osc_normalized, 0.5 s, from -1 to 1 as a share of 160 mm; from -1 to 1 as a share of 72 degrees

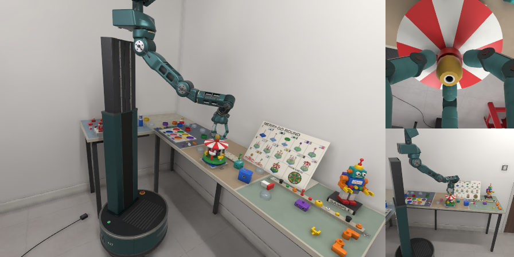R 565 90 986, 0 0 -100, 68 -74 0, 36, tips 0 -27 152, 23 13 152, -23 13 152. Base. Camera 834 -993 1391, -36 88 -32, 91 40 9

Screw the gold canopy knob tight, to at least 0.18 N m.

[0.004, 0.000, 0.002, 0.001, 0.000, -0.034, 0.63, 0.000, 0.029, 0.000, -0.025, -0.015, 0.000, 0.022, -0.010, 0.001, 0.000, 0.000, 0.000]
